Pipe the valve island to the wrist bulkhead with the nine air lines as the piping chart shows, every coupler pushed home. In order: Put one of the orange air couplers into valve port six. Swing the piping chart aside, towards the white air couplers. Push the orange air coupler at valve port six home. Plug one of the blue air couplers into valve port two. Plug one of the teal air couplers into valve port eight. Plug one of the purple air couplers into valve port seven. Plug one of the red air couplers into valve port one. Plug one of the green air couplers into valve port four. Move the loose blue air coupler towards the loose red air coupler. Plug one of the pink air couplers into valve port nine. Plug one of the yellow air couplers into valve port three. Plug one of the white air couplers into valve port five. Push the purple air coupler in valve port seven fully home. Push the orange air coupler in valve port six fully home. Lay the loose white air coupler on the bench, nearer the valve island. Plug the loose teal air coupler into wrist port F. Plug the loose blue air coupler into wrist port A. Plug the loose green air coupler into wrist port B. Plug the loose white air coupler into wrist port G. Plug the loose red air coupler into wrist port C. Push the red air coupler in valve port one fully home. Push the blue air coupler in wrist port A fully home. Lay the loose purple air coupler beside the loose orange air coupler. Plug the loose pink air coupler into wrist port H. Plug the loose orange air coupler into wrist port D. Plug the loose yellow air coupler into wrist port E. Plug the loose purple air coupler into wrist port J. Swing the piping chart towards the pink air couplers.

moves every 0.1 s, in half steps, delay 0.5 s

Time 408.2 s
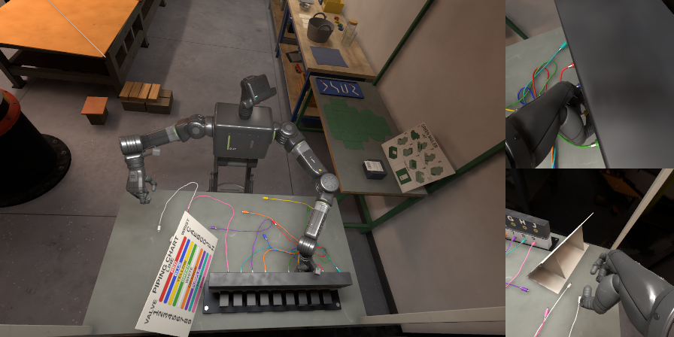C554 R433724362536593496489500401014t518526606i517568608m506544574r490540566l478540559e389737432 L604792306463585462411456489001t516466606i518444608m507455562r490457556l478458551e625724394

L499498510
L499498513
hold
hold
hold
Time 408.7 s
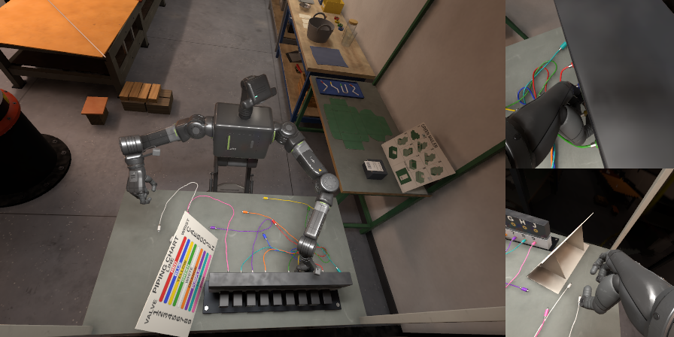C554 R433724362536593496489500401014t518526606i517568608m506544574r490540566l478540559e389737432 L604792306464585462411457489001t516466606i518444608m507455562r490457556l478458551e624724394

hold
hold
Lt500487493i502513492
L499498504t500495498i501505498
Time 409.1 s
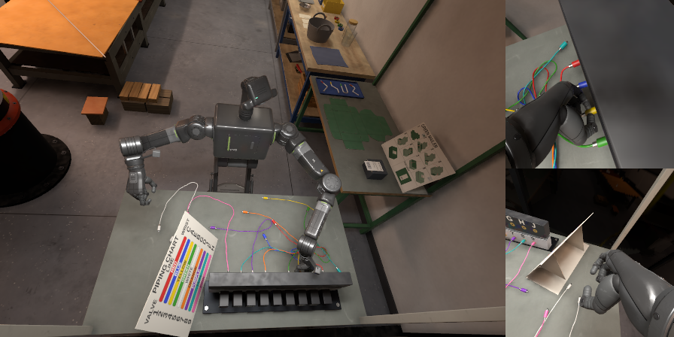C554 R433724360536593496489500401014t518526606i517568608m506544574r490540566l478540559e389737432 L604792307463585462411456490002t518466606i519444608m507455562r490457556l478458551e627724395

Lt500501500i499500500
Lt500501500i500499500
L500498503t500502500i500499499
L502496504t500503501i500498499
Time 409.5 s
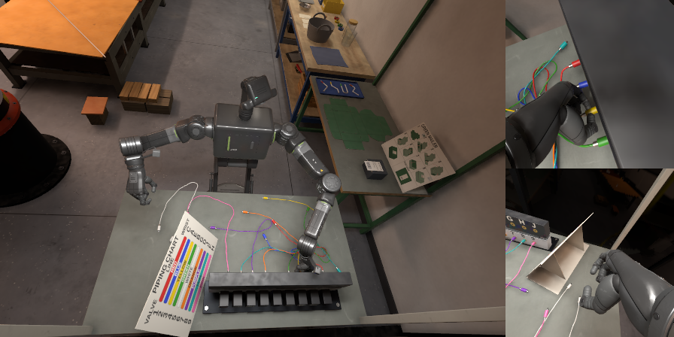C554 R433724360536593496489500401014t518526606i517568608m506544574r490540566l478540559e389737432 L604792307463585462411456491002t518466606i519444608m507455562r490457556l478458551e627724395

L504490504t499506500i499493499m500501502r500501501l500501501
L507482510t499507499i498489498m500501506r500501502l501503503
L515468522500502497500t499503499i498489498m500502507r500502506l501502505
L520456535500506494500i498491499m500501507r500501504l500501503
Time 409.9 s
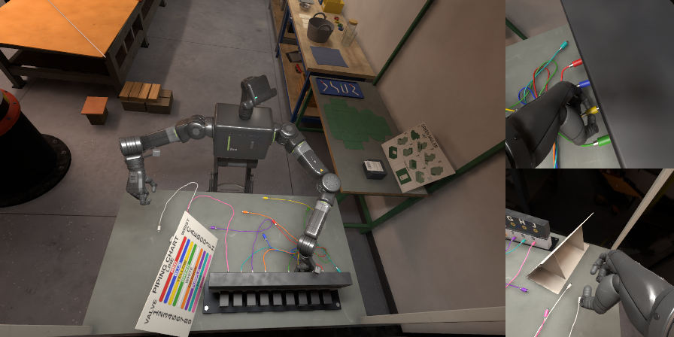C554 R433724361536593496489500401014t518526606i517568608m506544574r490540566l478540559e389737432 L603792307463585462411456490004t519467607i519442609m507455562r490457556l478458551e626724395

L511450551500518489500i499498500m500500505r501503504l500499504
L498450564501526482500i500502501m500499504r500502504l500500503
L489452571500532476500i500504501r500501503
L486456569499532477500l500500502e537470540
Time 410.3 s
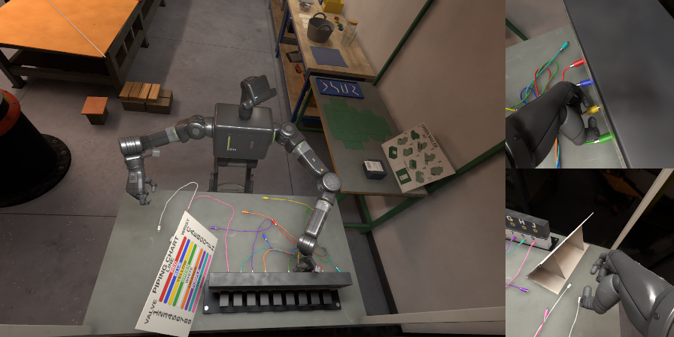C554 R433725361536593496489500401014t518526606i517568608m506544574r490540566l478540559e389737432 L603790308463585462410456491014t518474606i518434607m507456567r490458558l478460553e627724396

L488464557499528480500r500499501e528474531
L492474541499520486500r500499501l501500501e521482525
L497486524501512493500r500499501e510492512
Lr500500501l501501500
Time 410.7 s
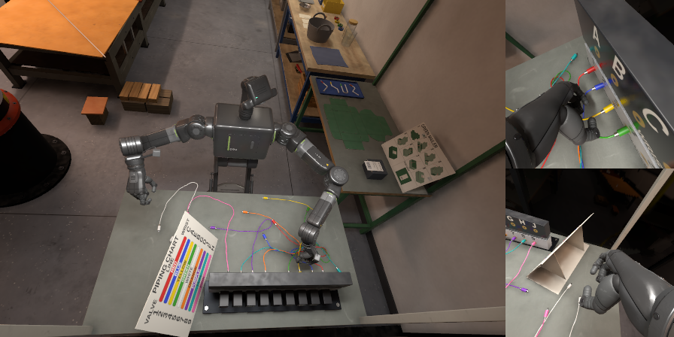C554 R433724361536593496489500401014t518526606i517568608m506544574r490540566l478540559e389737432 L605781319467588467406465502016t517474606i517430607m507457573r490461564l478460558e635719402

Ll500501500
hold
hold
hold
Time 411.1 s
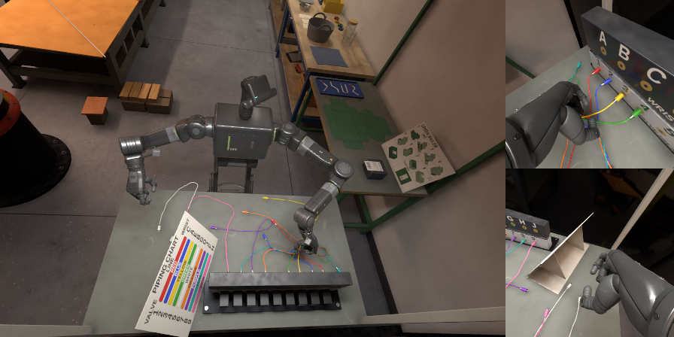C554 R433724361536593496489500401014t518526606i517568608m506544574r490540566l478540559e389737432 L603775329473592471404477519015t517474606i517432608m507456574r490460565l479460559e641714408

L503510479499490501500
L507524454499480501500
L510536433499472501500
L511542426499468501500
L508542432499470501500
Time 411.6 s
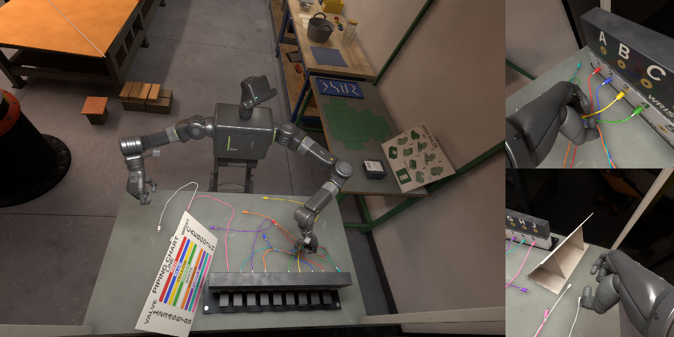C554 R433724361536593496489500401014t518526606i517568608m506544574r490540566l478540559e389737432 L603774329472592472405477520015t517474606i517432608m507456574r490460566l479461559e641714409

L505540445499476501500e447520457
L501532463497486500500e459514468
L499526477497492500500
L497524486
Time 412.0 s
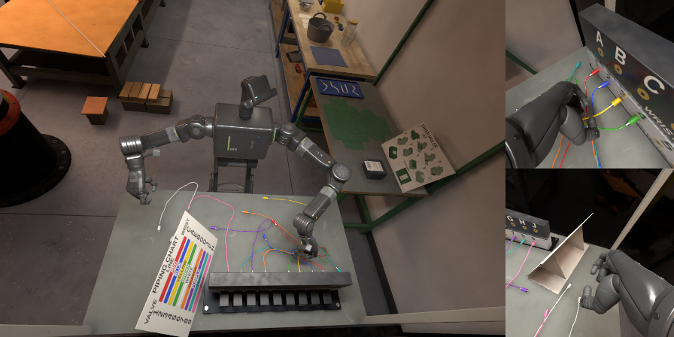C554 R433724361536593496489500401014t518526606i517568608m506544574r490540566l478540559e389737432 L604779322475592469403477509015t517474606i517432608m507456574r490460566l479461559e636716403

L497524492
L495518493
L498512496
hold
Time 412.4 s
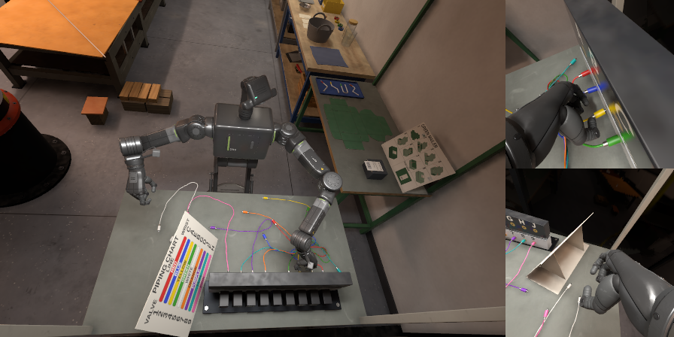C554 R433724361536593496489500401014t518526606i517568608m506544574r490540566l478540559e389737432 L605787310479591464403476493015t517474606i517432608m507456574r490460566l479461559e626721394

hold
hold
L501500501t500495500i500505500
hold
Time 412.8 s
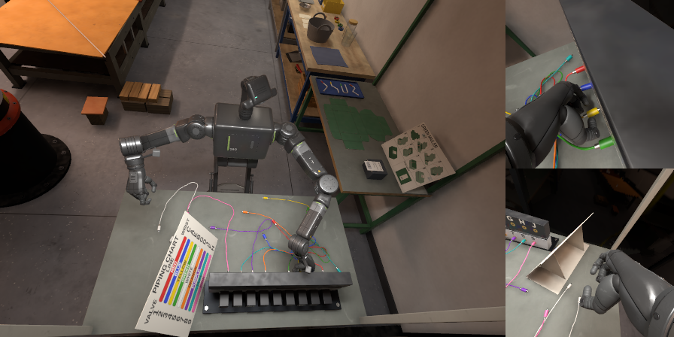C554 R433724361536593496489500401014t518526606i517568608m506544574r490540566l478540559e389737432 L604791307480591463403475492015t517474606i517432608m507456574r490460566l479461559e622723392

Li500505500
Li500505500
Lt500499500i500505500
Lt501498500i501505500
Lt501497500i501505500
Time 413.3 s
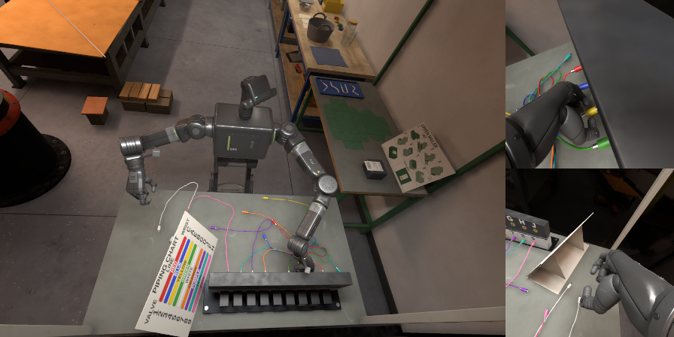C554 R433724361536593496489500401014t518526606i517568608m506544574r490540566l478540559e389737432 L604792307480591463403476492013t517473606i517434608m507456574r490460566l479461559e622724392

Lt500498499i500503498
Lt500492496i501508495m500500498r500499498l500500498
Lt502486492i503513491m500500497r500500497l501500497
Lt502485492i503514491m500500497r500500497
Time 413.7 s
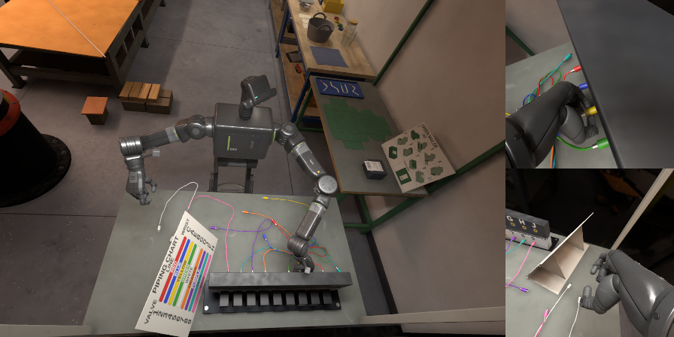C554 R433724361536593496489500401014t518526606i517568608m506544574r490540566l478540559e389737432 L604792307480591463403476492006t517469606i518440608m507456574r490460566l479461559e622724392

Lt502484492i503515491m500500497r500500497l501499497
Lm500500497r500500497
Lm500500497r500500497l500500498
Lt502485492m500500497r500500497l500500498
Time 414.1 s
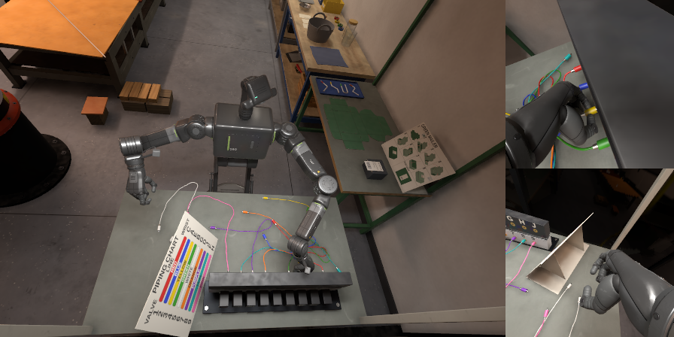C554 R433724361536593496489500401014t518526606i517568608m506544574r490540566l478540559e389737432 L604792307480591463403475492002t517467606i518443608m507456573r490460565l478461558e622724392

hold
L499494501m500500497r500499498l500499498
L499490499
L497490492
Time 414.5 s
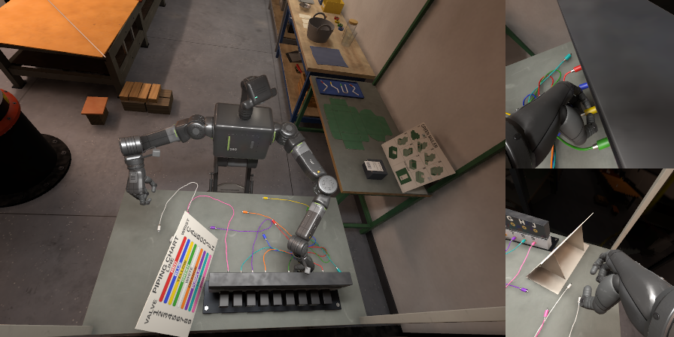C554 R433724361536593496489500401014t518526606i517568608m506544574r490540566l478540559e389737432 L604793307480591463403476492001t518466606i519443608m507456569r490460561l479460555e622724392

L495494485m500499498r499499498l500499499
L494494483
L492496485
L492496485r500498499
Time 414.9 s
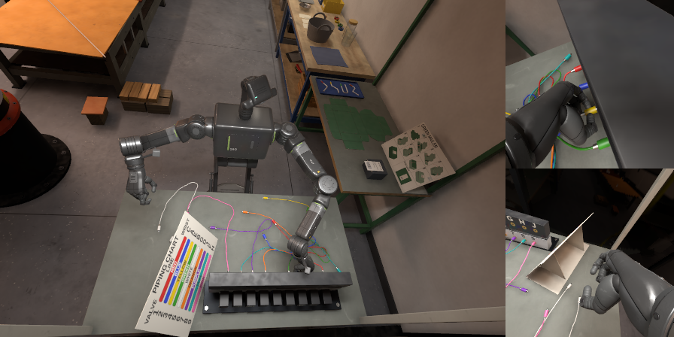C554 R433724361536593496489500401014t518526606i517568608m506544574r490540566l478540559e389737432 L604792307480591463403476492001t518465606i519443608m507456565r490459558l479460552e622724392

hold
L494496486
L495496490
L500496492
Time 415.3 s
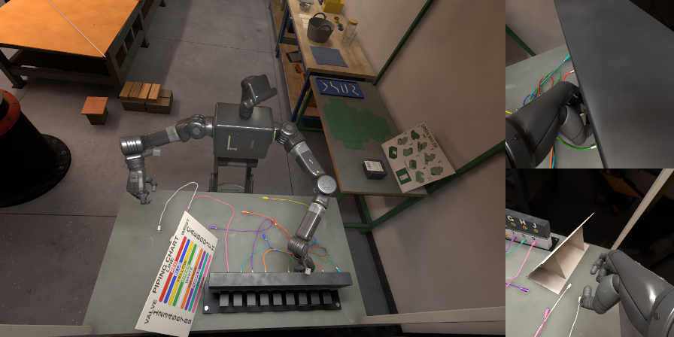C554 R433724361536593496489500401014t518526606i517568608m506544574r490540566l478540559e389737432 L604792306480591464403476491001t516465605i519443608m507455563r490458556l478458551e620724391

L501496493
L504496493
L505496491
hold
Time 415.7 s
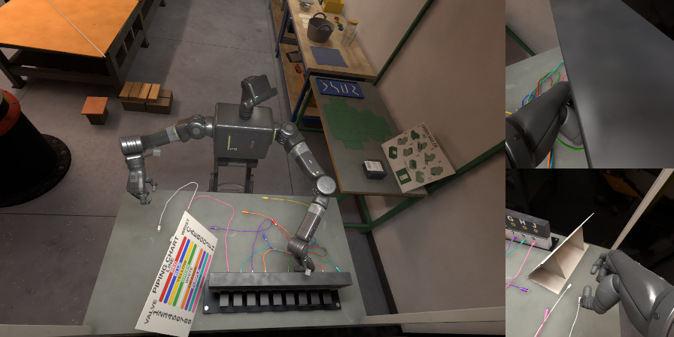C554 R433724361535593496489500401014t518526606i517568608m506544574r490540566l478540559e389737432 L604792305480591463403476491001t516465605i519443608m507455563r490457556l478458551e620724390

L502496491
L500496492
L497496492
hold
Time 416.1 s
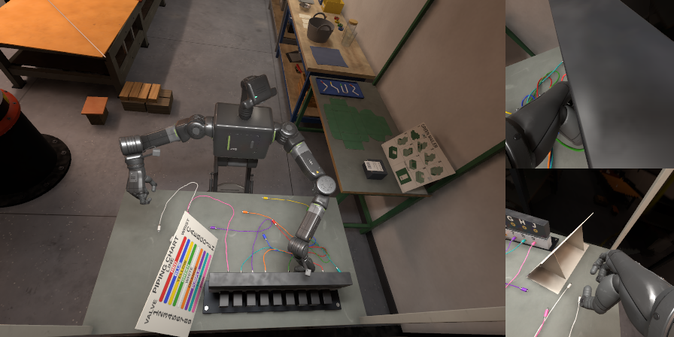C554 R433724361536593496489500401014t518526606i517568608m506544574r490540566l478540559e389737432 L604792305480591464403475492001t516465605i519443608m507455563r490457556l478458551e620724390

L494496492
L497496492t505486493i503516490
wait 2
L498496490
hold
L498496487
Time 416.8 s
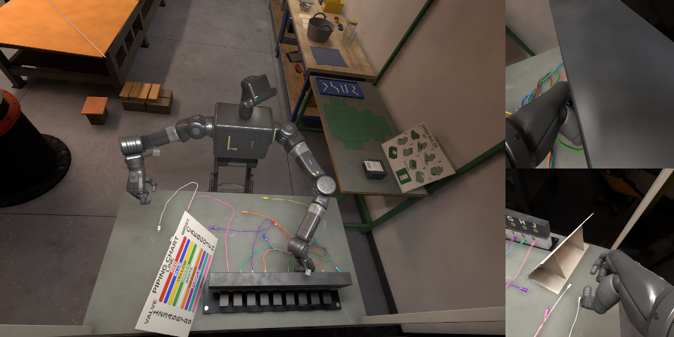C554 R433724361536593496489500401014t518526606i517568608m506544574r490540566l478540559e389737432 L604792305480591463403476492001t516465605i519443608m507455563r490457556l478458551e620724390

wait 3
L500496494
L500496500
L500498503
L500498506
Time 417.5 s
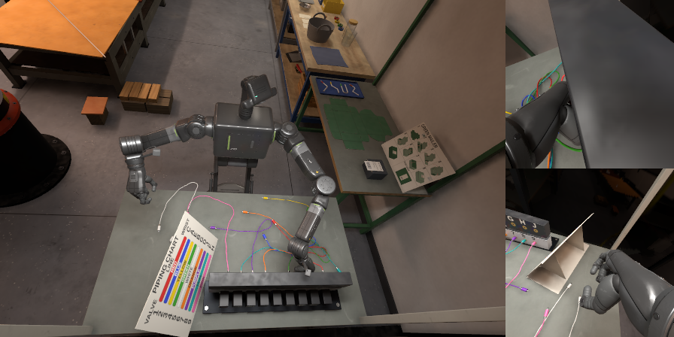C554 R433724361536593496489500401014t518526606i517568608m506544574r490540566l478540559e389737432 L604792305480591463403476492001t516465605i518443608m507455563r490457556l478458551e619724390

L500498506
L500498506
hold
hold
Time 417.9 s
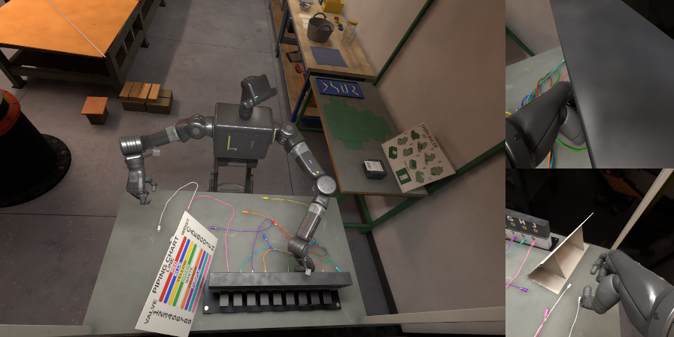C554 R433724361536593496489500401014t518526606i517568608m506544574r490540566l478540559e389737432 L604792305480591463403475492001t517465606i518443608m507455563r490457556l478458551e620724391

L502498504
hold
hold
Lt501492497i501508496
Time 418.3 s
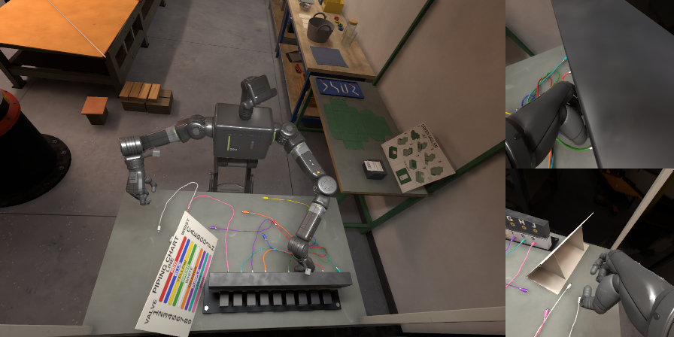C554 R433724361536593496489500401014t518526606i517568608m506544574r490540566l478540559e389737432 L604792305480591463403475492002t518465606i519443608m507455563r490457556l478458551e621724391

L503498503t500499500i500501500
L501498501t500501500i500499500
Lt500502500i500499499
Lt500503500i500499499
L503496503t501503500i500498499
L504490504t500508501i499491500m500501504r500502504l500501503
L506484508t499505501m500501506
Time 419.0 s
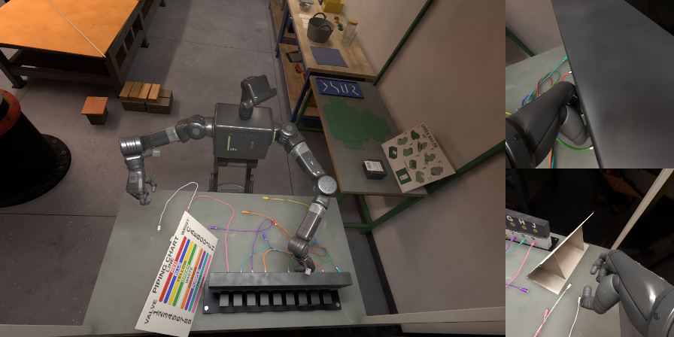C554 R433724361536593496489500401014t518526606i517568608m506544574r490540566l478540559e389737432 L604792306480591463403475492003t518466607i518442609m507455563r490457556l478458551e621724391

L506472517500502500500t499502499m500500506r500502507l501502506e519480509
L507460528500504497500i500499500m499500506e529472516
L505452545500514494500t500499499m499500505r500500503l500500503
L498450561501522490500r500500502l500500502
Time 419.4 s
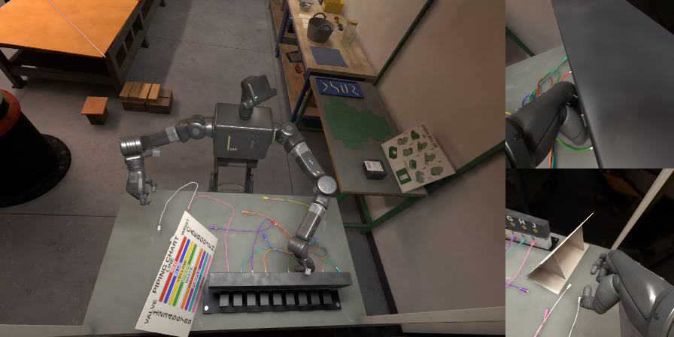C554 R433724361536593496489500401014t518526606i517568608m506544574r490540566l478540559e389737432 L604792306480591463403475492008t518470607i518440607m507455563r490457556l478458551e621724391

L496452572501530487500m500500502r500500502
L493454575499532486500
L494464563500526489500r500500501l501500501
L493472546500520492500
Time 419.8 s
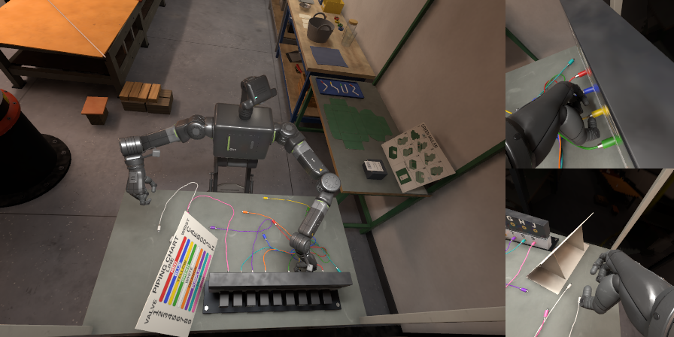C554 R433724361536593496489500401014t518526606i517568608m506544574r490540566l478540559e389737432 L605786309480591464403477494015t517474606i517432608m506456571r490459563l479461557e625721393

L497486524e515486516
L499494510
hold
hold
